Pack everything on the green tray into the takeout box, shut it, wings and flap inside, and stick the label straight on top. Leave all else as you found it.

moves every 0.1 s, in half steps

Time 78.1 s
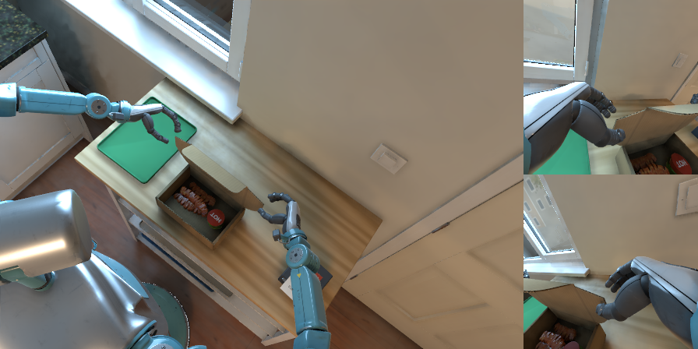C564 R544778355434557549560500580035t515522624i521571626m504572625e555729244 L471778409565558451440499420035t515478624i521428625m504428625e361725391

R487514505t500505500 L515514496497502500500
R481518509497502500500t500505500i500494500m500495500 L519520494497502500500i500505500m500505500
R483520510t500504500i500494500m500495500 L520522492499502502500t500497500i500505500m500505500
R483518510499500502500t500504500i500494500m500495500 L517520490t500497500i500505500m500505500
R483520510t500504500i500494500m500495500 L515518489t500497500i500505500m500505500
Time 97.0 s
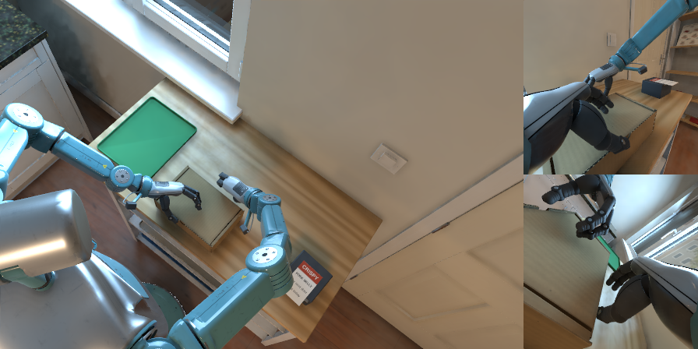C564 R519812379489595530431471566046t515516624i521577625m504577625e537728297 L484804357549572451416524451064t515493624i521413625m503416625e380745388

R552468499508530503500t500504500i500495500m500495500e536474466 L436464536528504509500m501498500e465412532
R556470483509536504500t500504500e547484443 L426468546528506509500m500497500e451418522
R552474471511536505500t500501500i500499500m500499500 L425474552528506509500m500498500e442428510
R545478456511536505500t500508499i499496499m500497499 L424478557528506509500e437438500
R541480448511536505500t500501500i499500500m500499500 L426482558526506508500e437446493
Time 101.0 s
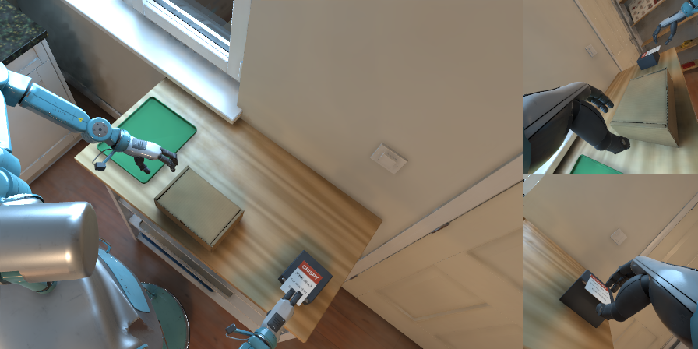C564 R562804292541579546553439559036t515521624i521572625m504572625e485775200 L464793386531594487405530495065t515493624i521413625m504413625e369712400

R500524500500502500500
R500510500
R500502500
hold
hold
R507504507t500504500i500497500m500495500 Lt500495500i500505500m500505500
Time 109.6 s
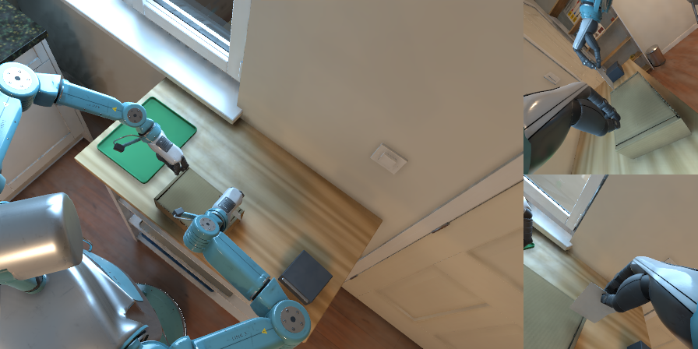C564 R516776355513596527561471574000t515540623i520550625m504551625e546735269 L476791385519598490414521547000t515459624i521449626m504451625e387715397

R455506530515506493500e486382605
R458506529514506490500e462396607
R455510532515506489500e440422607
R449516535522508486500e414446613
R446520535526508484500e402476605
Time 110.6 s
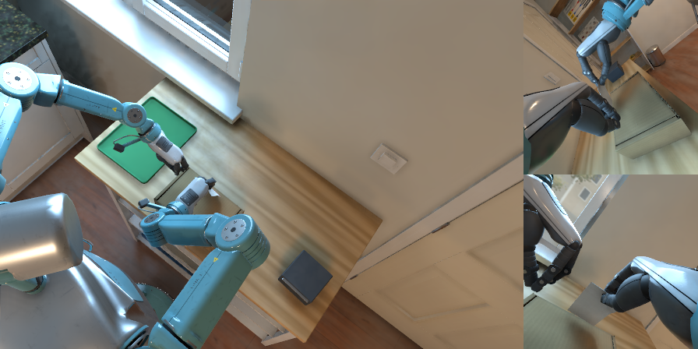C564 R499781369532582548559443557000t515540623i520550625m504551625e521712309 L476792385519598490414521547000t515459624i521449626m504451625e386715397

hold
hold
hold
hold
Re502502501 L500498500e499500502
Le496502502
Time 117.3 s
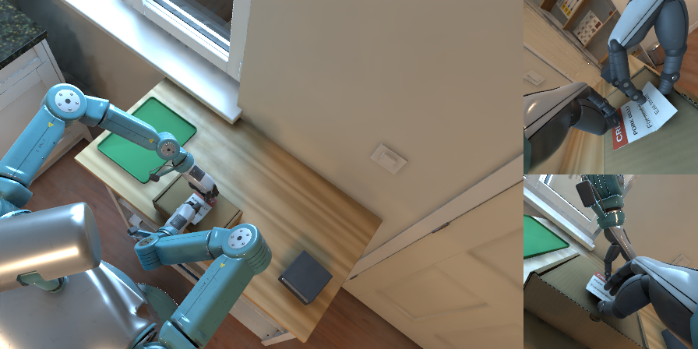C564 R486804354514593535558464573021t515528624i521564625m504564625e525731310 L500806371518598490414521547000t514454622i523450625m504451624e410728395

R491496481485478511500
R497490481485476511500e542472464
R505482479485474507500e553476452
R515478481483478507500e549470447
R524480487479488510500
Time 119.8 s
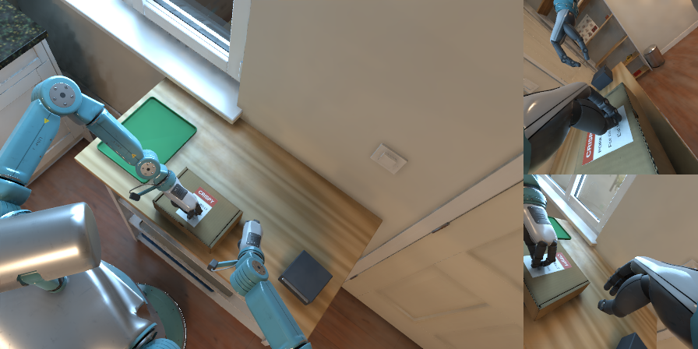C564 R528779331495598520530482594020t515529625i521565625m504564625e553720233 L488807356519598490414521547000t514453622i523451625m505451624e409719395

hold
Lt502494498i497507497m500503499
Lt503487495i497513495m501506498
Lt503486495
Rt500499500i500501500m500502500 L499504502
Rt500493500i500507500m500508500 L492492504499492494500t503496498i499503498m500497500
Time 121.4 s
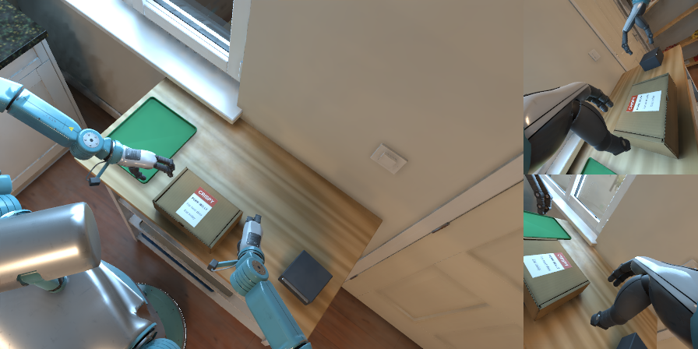C564 R528780331495598520530483594070t515504625i521589625m504589626e553720233 L461784379533594499406533487070t515496624i521411625m504411625e361710393

L430454558494462498500e376550450
L440462548495468497500e398552451
L456472535497478498500e433548460
L475482522498486499500
L488492511
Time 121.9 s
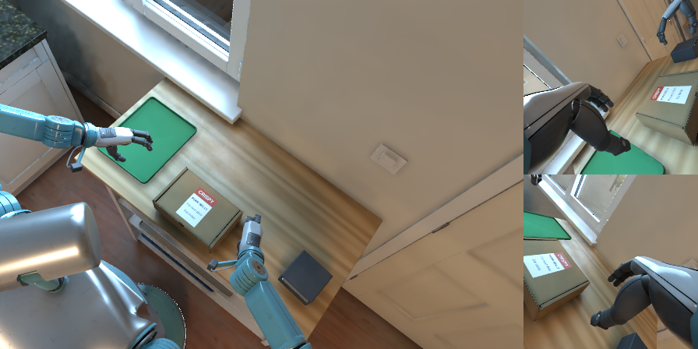C564 R528780331495598520530483594070t515504625i521589625m504589626e553720233 L447775391535594503413534463070t515496624i521411625m504411625e338722382

hold
L499500502
hold
hold
hold
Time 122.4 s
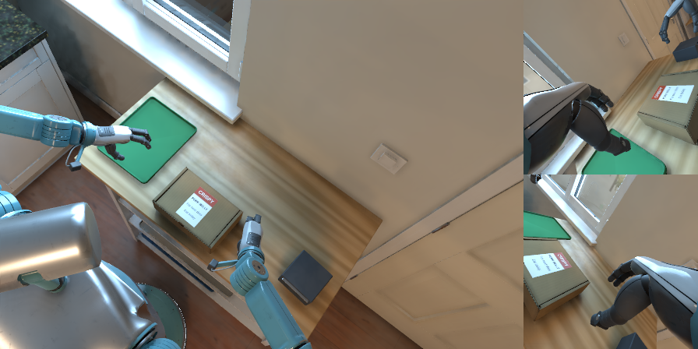C564 R528780331495598520530483594070t515504625i521589625m504589626e553720233 L446774391535594503414534463070t515496624i521411625m504411625e337723382

hold
hold
hold
hold
hold
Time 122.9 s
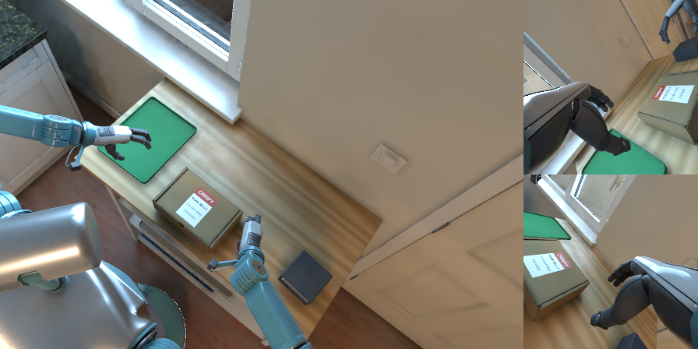C564 R528780331495598520530483594070t515504625i521589625m504589626e553720233 L447774391535594503414534463070t515496624i521411625m504411625e337723382

done
